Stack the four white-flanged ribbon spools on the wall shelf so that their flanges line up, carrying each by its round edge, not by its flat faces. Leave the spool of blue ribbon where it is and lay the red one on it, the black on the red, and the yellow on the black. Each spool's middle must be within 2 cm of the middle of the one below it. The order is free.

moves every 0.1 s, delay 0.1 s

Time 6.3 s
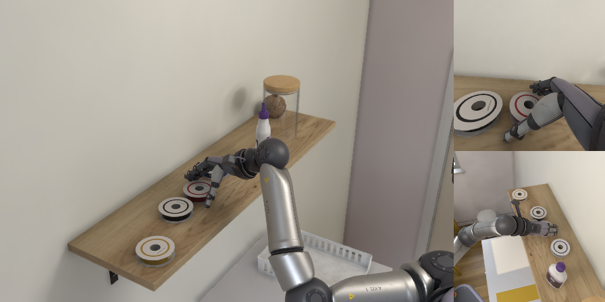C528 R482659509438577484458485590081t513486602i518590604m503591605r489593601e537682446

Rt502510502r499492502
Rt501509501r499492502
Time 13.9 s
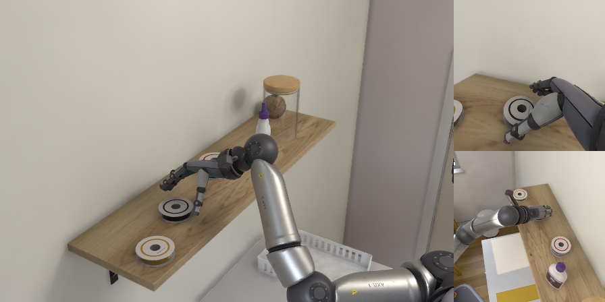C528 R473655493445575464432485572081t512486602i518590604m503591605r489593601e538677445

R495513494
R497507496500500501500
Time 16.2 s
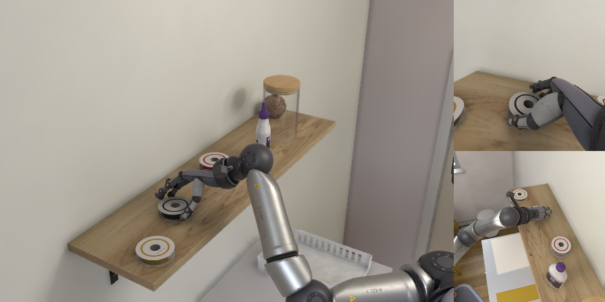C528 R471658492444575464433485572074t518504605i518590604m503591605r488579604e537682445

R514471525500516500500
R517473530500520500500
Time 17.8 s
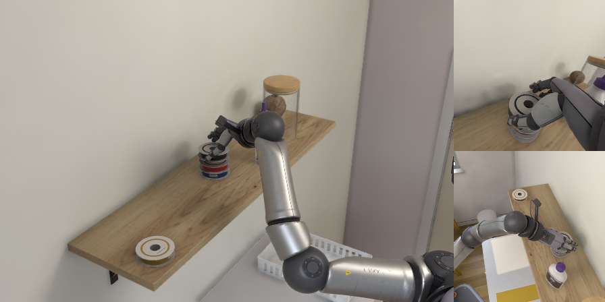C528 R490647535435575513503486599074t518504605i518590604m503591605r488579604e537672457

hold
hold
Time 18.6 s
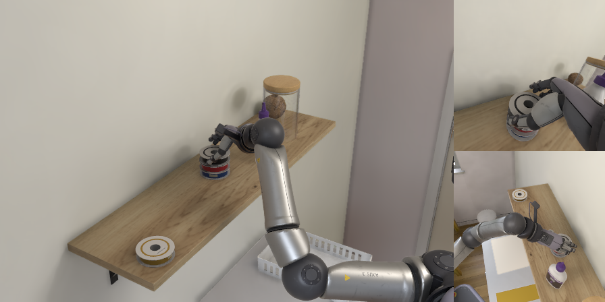C528 R490650535437576517502480598074t518504605i518590604m503591605r488579604e536675455

hold
hold
Rt496495500r500504500
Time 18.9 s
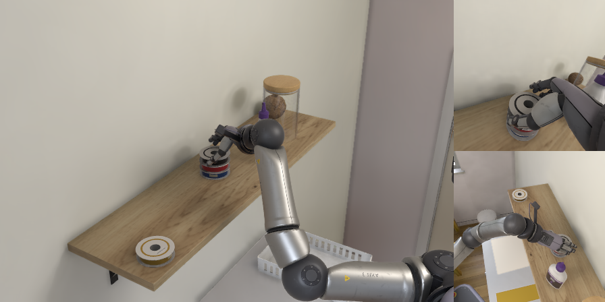C528 R490650535437576517502480598074t518504605i518590604m503591605r488579604e536675455

Rt496494500r500507499
Rt495490499r500508498
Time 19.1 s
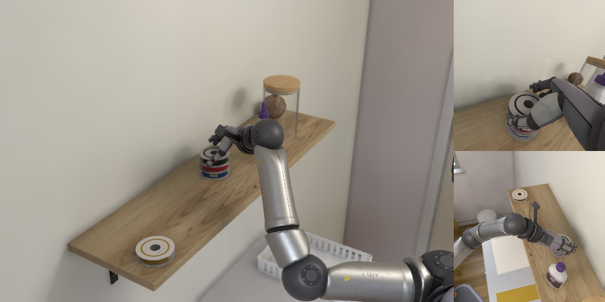C528 R490650535437576517502480598075t517503605i518590604m503591605r488580604e536675455

Rt497490499r500508498
Rr501505499
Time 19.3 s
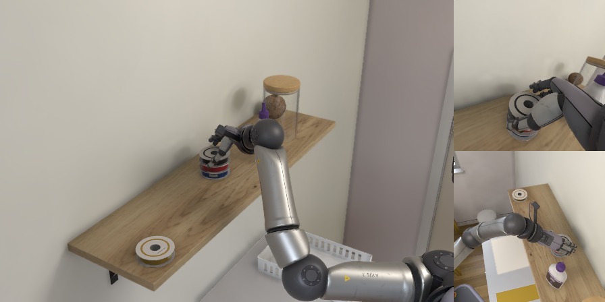C528 R490650535437576517502480598080t514498605i518590604m503591605r488585603e536675455

Rt498493498
Rt499494498r501503500
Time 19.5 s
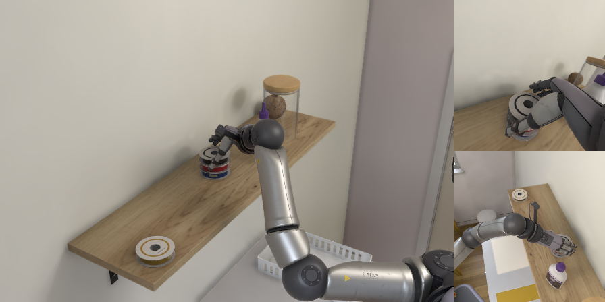C528 R490650535437576517502480598081t513491604i518590604m503591605r488589602e536675455

hold
hold
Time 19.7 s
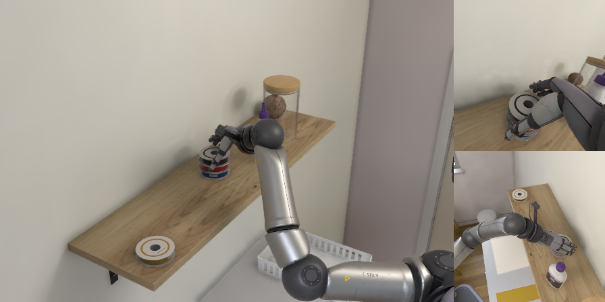C528 R490650535437576517502480598081t512488603i518590604m503591605r489591602e536675455

R501490498
R500483496
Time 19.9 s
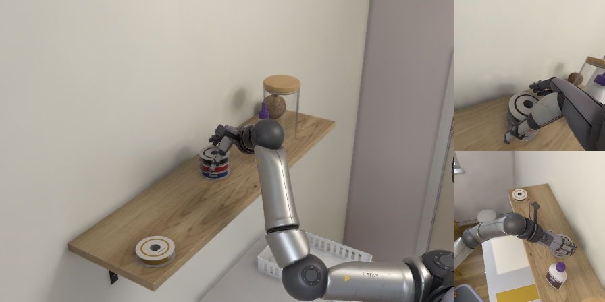C528 R490650535437576517502480598081t511485602i518590604m503591605r489592602e536675455

R497479487500495500500t500501500
R492483476500489500500
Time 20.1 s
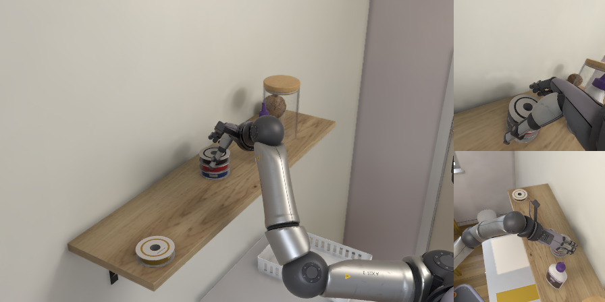C528 R490647535437576517502480598081t511485602i518590604m503591605r489592602e536674455

R488490465499482500500
R485497459499478500500
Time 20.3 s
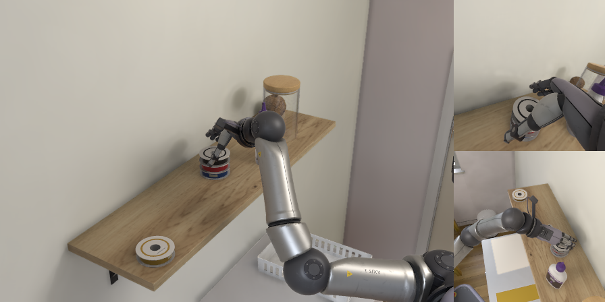C528 R489645531436576512496481598081t512486602i518590604m503591605r489592602e537672455

R485501457499476501500t500501501
R485503457499475501500
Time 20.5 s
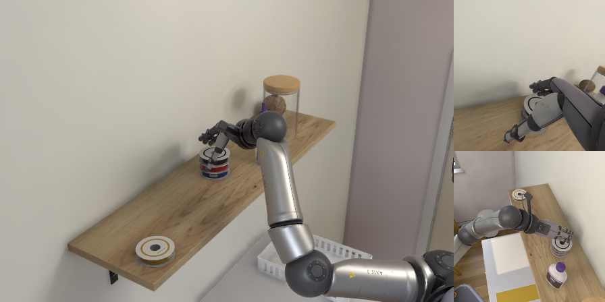C528 R486645524436576504484481597081t512486602i518590604m503591605r489592602e537670452

R485504458498475501500
R485504458498475501500t500499500
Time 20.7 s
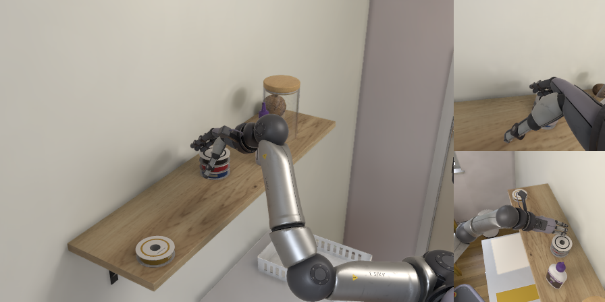C528 R483645517435576495471482594081t512487602i518590604m503591605r489592602e538670449

R485505457498475501500e501504493
R485505457498475501500e500507496
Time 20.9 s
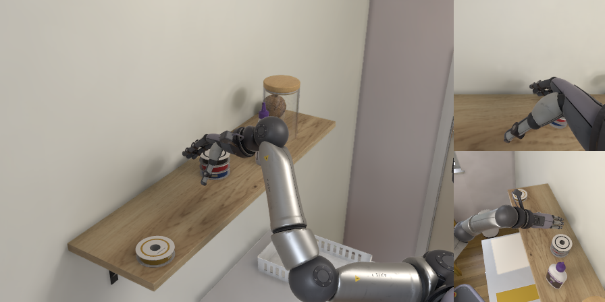C528 R481646510436575485458483589081t512487602i518590604m503591605r489592602e538669447

R485506457499475501500e498510500
R484506458499475501500e497511503
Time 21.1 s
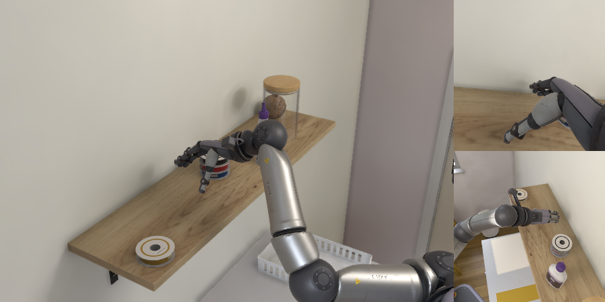C528 R478647503439575475446483583081t512486602i518590604m503591605r489592602e538670446

R484506457499475501500e496515506
R484506457498475501500e496515509
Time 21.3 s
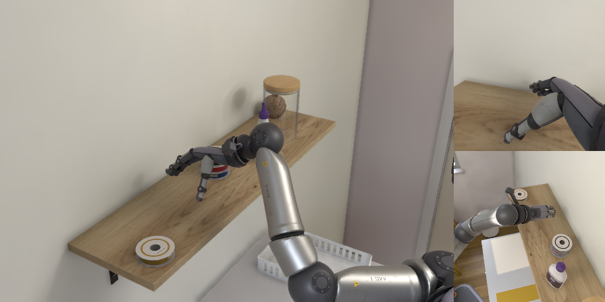C528 R475648496442575467435483574081t512486602i518590604m503591605r489592602e538672446

R485506457498474500500e497514509
R485506457498474500500e497510510
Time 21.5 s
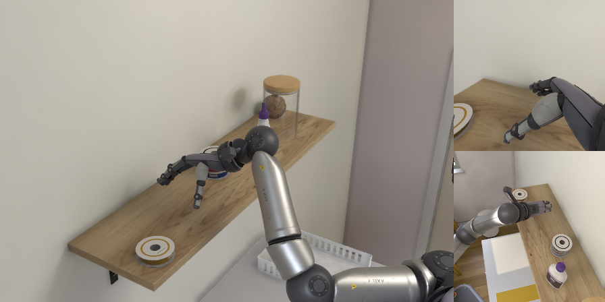C528 R473649489447574458426484565081t512486602i518590604m503591605r489592602e537675447

R487504456498475501500e497508509
R488504455498475501500e498508507
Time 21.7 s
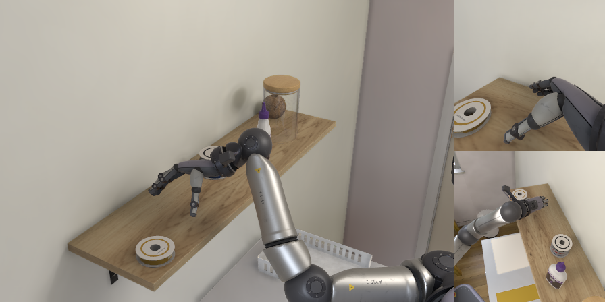C528 R470650482454574450417484554081t511486602i518590604m503591605r489592602e537676448

R489503455498475501500e499507506
R491503456498476501500e499505505
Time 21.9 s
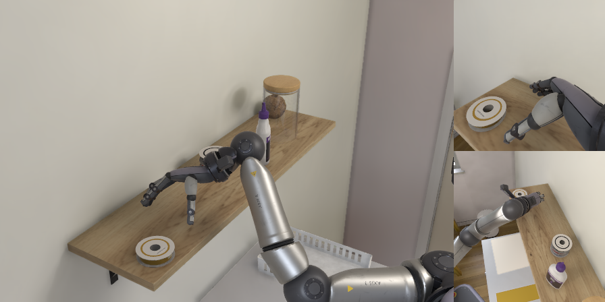C528 R468651475461573444411484542081t511486602i518590604m503591605r489592602e537678450

R493502460499482501500
R496501466
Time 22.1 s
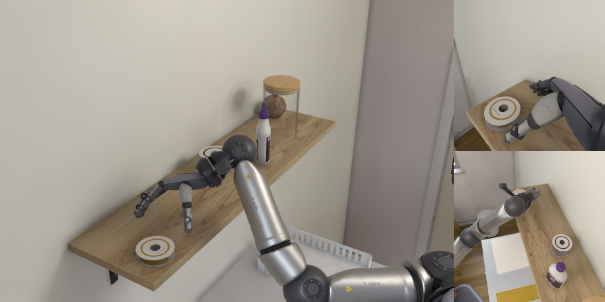C528 R467652468468572438406484530081t511486602i518590604m503591605r489592602e536679451

R498500477
R500499487
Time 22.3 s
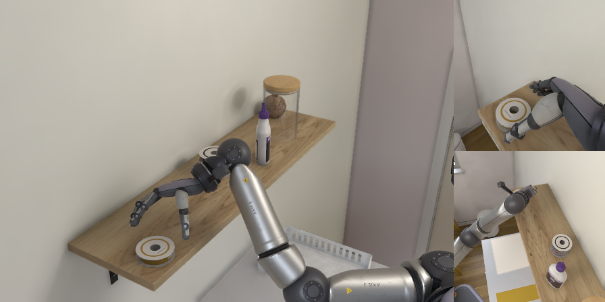C528 R466652463472572437404484524081t511486602i518590604m503591605r489592602e537679450

hold
hold
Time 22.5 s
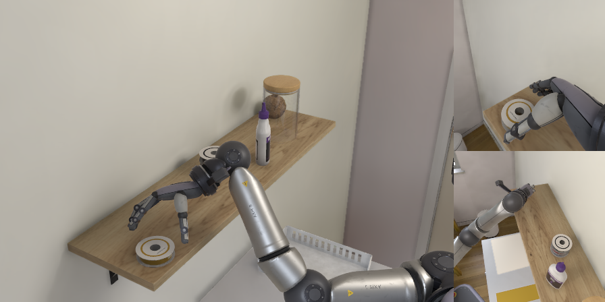C528 R466652461472572437404484524081t511486602i518590604m503591605r489592602e537680448

hold
R501503497
R501507494
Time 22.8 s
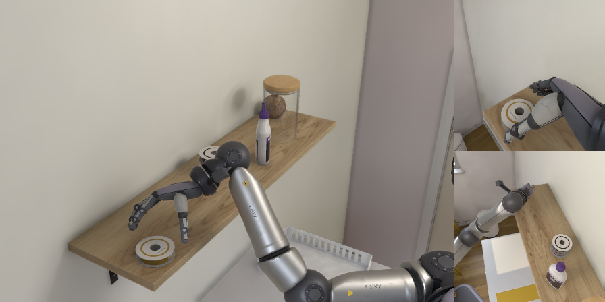C528 R466652461472572436404484524081t511486602i518590604m503591605r489592602e537680448

R500513490
R499515489
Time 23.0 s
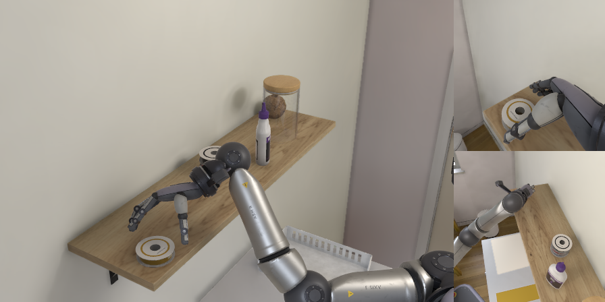C528 R466653460472572436404484524081t511486602i518590604m503591605r489592602e537680448

R499514489
R499512491499500500500
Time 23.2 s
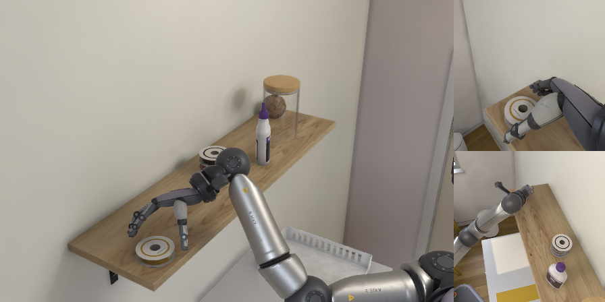C528 R466655459472572436404484524081t511486602i518590604m503591605r489592602e537682446

hold
hold
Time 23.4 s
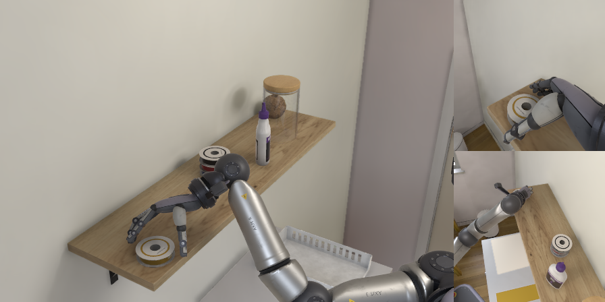C528 R465657457472572436404484524081t511486602i518590604m503591605r489592602e537684445

hold
hold
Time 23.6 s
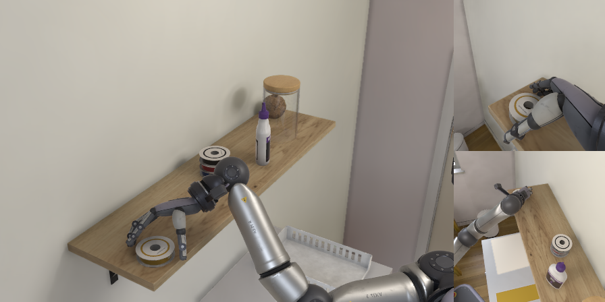C528 R465658457472571436404484524081t511486602i518590604m503591605r489592602e537685444

Rt500506502r500497500
Rt501508502r500492502
Rt502508502r499492502
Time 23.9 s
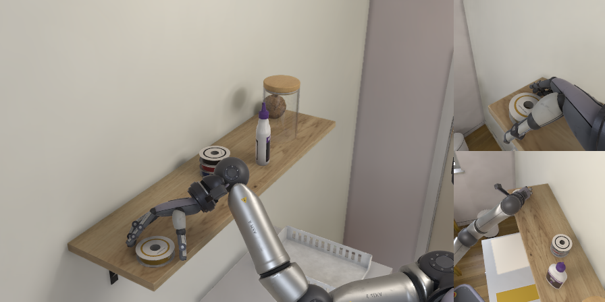C528 R465659457472571436404484524081t512487602i518590604m503591605r489591602e538685444

Rt502507501r499492502
Rt501508501r500492501
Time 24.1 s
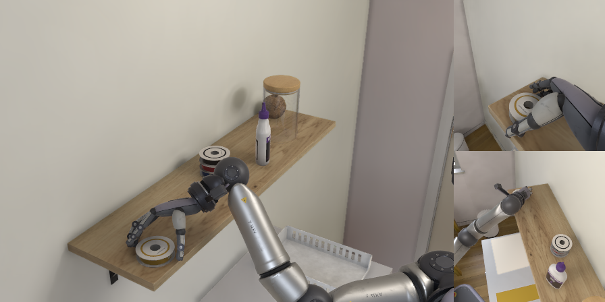C528 R465659457472571436404484524081t512493604i518590604m503591605r489586603e538685444

Rt501508501r501493501
Rt501508500r501493501
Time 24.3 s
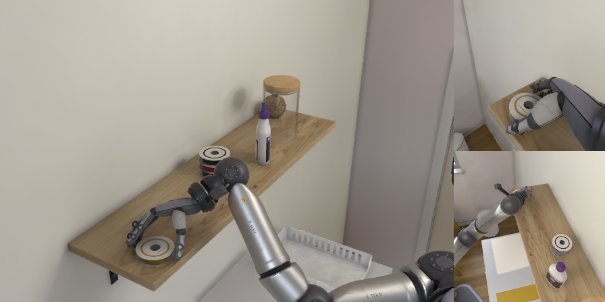C528 R465658457472571436404484524081t513497604i518590604m503591605r489581604e538685444

Rt501508500r501492501
Rt501509500
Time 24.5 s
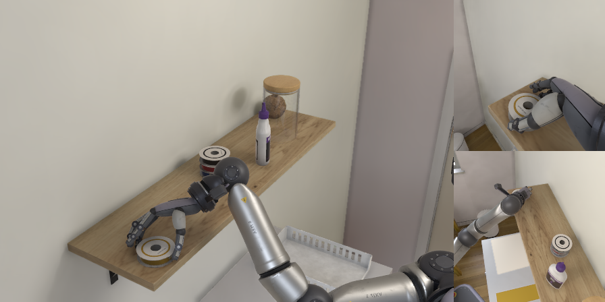C528 R465658457472571436404484524078t514500605i518590604m503591605r489579605e537685444

Rt502512499
Rt501515499
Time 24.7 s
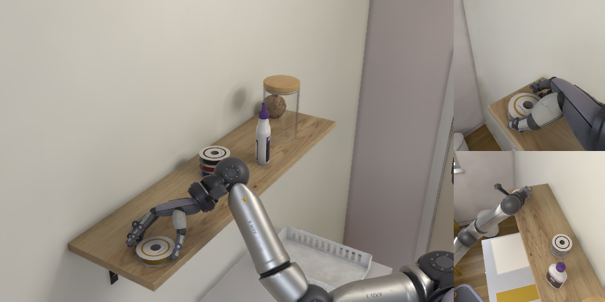C528 R465658457472571436404484524076t515502605i518590604m503591605r489579605e537685444

Rt501518499
Rt499515500r501491500
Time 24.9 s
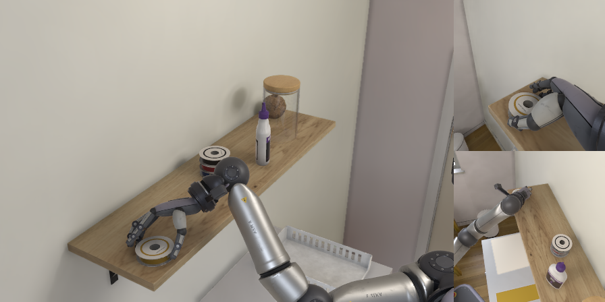C528 R465658457472571436404484524074t518504604i518590604m503591605r489580605e538685444

Rt497510501
R502496501
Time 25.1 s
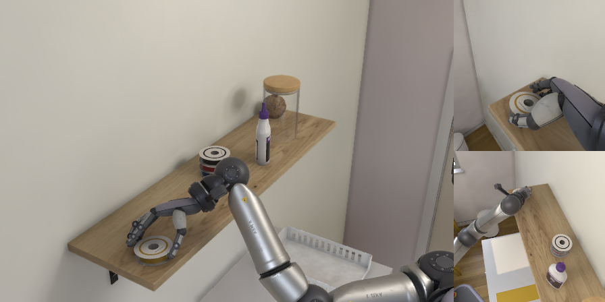C528 R465658457472571436404484524071t519507604i518590604m503591605r488582604e538685444

R503489505
R506480514500503500500
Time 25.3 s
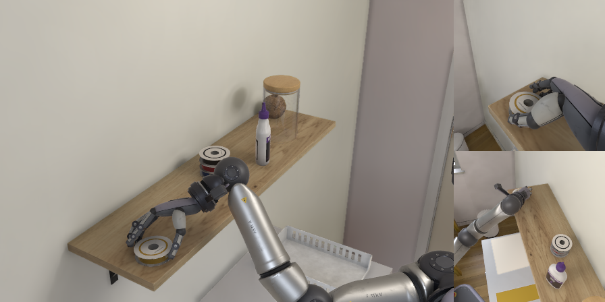C528 R465658457472571436404484524072t518506605i518590604m503591605r488581604e537685444

R510474525500508500500
R514473535500514500500
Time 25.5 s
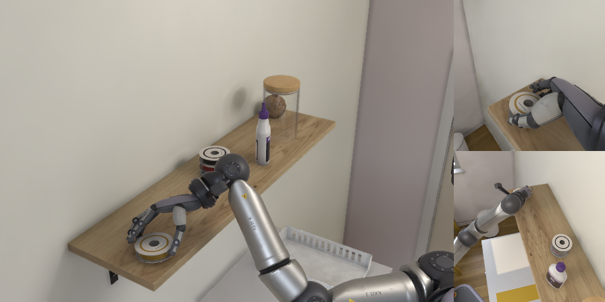C528 R466656458472571436404484525072t518506605i518590604m503591605r488581604e537683445

R516477542501519500500
R518482546501522500500
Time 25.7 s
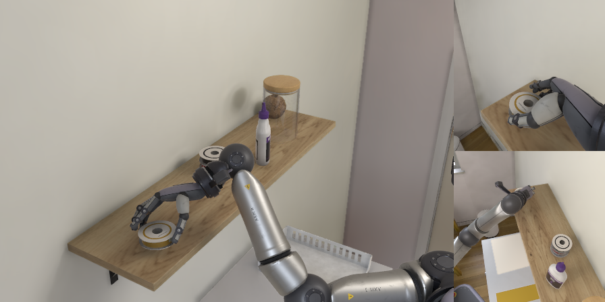C528 R467652463468571438406484531072t518506605i518590604m503591605r488581604e537681448

R518487548501524500500
R518489548500525500500
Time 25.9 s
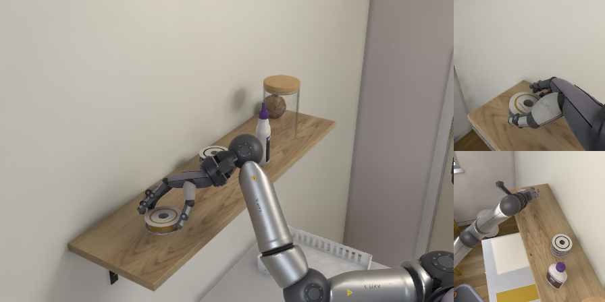C528 R469649471461572442410484541072t518506605i518590604m503591605r488581604e536680450

R518490549500525500500
R518491548500525500500
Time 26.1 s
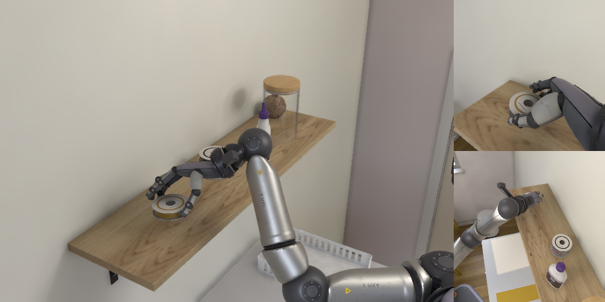C528 R472647479453572448417484553072t518506605i518590604m503591605r488581604e536680452

R518491549500525500500
R518491548501524501500e499496513
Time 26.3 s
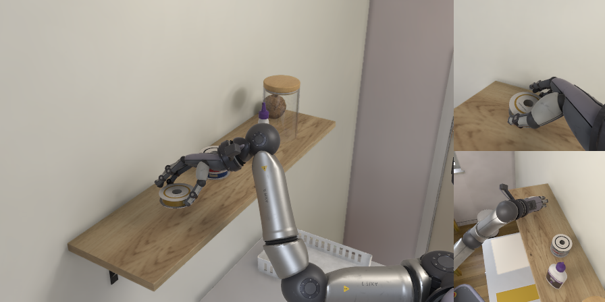C528 R474646487447572455425484564072t518506605i518590604m503591605r488581604e536680454

R518490548501524501500e500491508
R518491548501525501500e501486500
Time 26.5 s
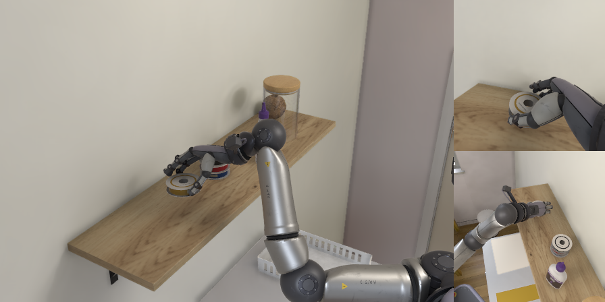C528 R477645496441572463435484574072t518506605i518590604m503591605r488581604e536679457

R518491548500525500500e502484498
R518493547500525500500e502484498
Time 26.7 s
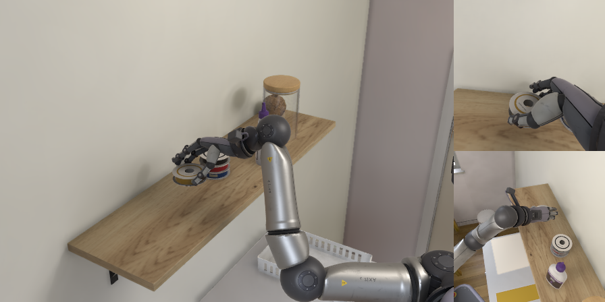C528 R480643504436571472445484582072t518506605i518590604m503591605r488581604e536678457

R518495547500525500500e501488505
R519498547501525500500e501492505
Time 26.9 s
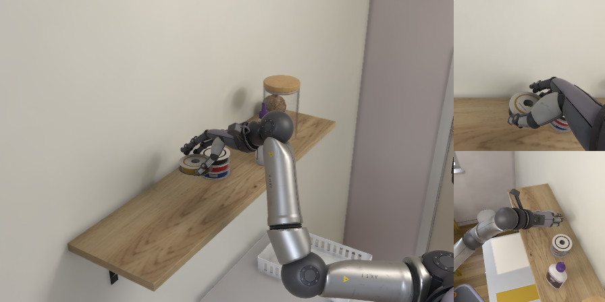C528 R482642512433571480457484589072t518506605i518590604m503591605r488581604e536675457

R519500547501525500500e501492505
R517501543501520500500e502489502
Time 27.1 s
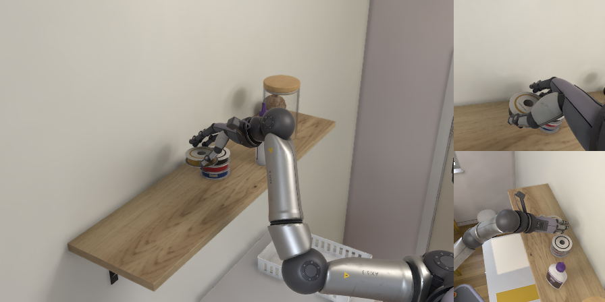C528 R485642520431571490470484594072t518506605i518590604m503591605r488581604e536673458

R515501536501513500500e502488505
R511500525
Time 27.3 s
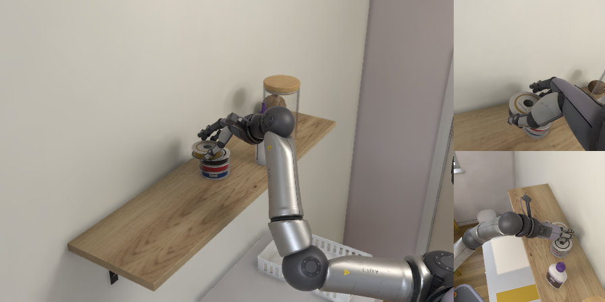C528 R488642528430571499482484597072t518506605i518590604m503591605r488581604e537672459

hold
R503499505500501500500
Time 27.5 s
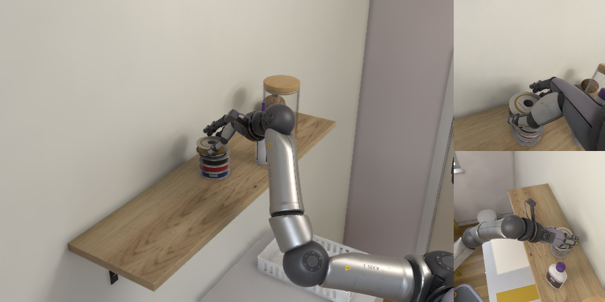C528 R490642534430571503487483598072t518506605i518590604m503591605r488581604e537670459

hold
hold
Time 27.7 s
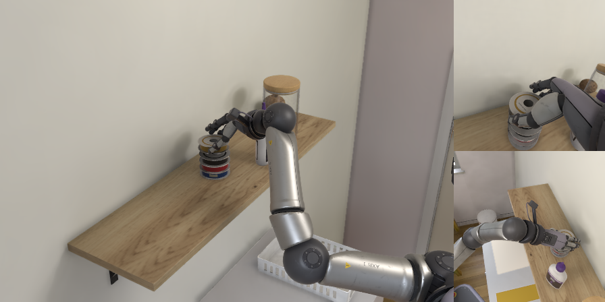C528 R490642535430571503487483598072t518506605i518590604m503591605r488581604e537669460

hold
R502503496503500499500
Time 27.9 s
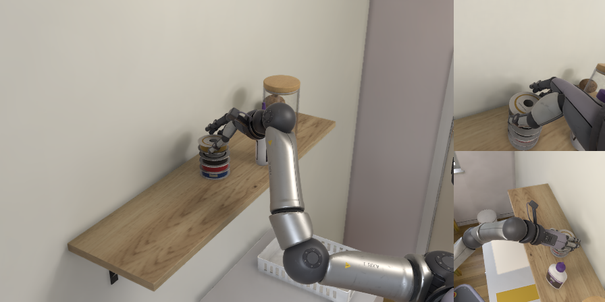C528 R490642535430572503488483598072t518506605i518590604m503591605r488581604e537669460

R503507495505500499500
R503509494505500499500
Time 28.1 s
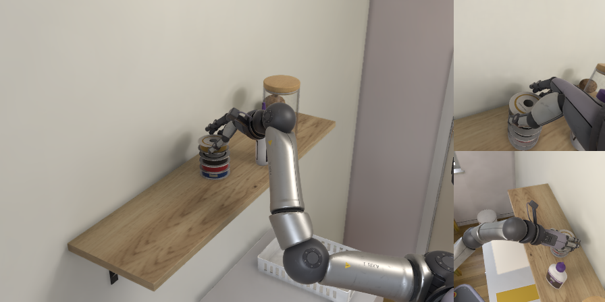C528 R490643535430572504488483598072t518506605i518590604m503591605r488581604e537670460

R502507496
R501504497
